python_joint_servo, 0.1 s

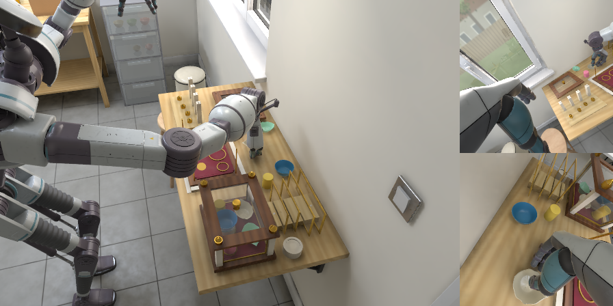R joints 102 13 -89 61 75 -91 151, 865 6 33, 10 44 -89, -20 -87 -45, 19, tips 22 38 153, 34 78 154, 9 78 155. L joints 26 71 46 123 81 -105 20, 475 541 444, 0 0 -100, -100 0 0, 119, tips 21 14 152, 30 -130 154, 6 -130 154. Torso joints 459. Base. Camera 479 -1037 1067, 19 69 -70, 97 -25 1
right.servo_j([1.783, 0.234, -1.561, 1.063, 1.312, -1.580, 2.642])
right.gripper.move(0.019)
right.move_thumb(0.022, 0.038, 0.153)
right.move_index(0.034, 0.078, 0.154)
right.move_middle(0.009, 0.078, 0.155)
left.servo_j([0.459, 1.235, 0.799, 2.155, 1.418, -1.834, 0.342])
left.gripper.move(0.119)
left.move_thumb(0.021, 0.014, 0.152)
left.move_index(0.030, -0.130, 0.154)
left.move_middle(0.006, -0.130, 0.154)
torso.move(0.459)
base.move(0.000, 0.000, 0.000)

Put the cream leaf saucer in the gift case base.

right.servo_j([1.777, 0.227, -1.562, 1.056, 1.306, -1.573, 2.645])
right.move_middle(0.010, 0.078, 0.154)
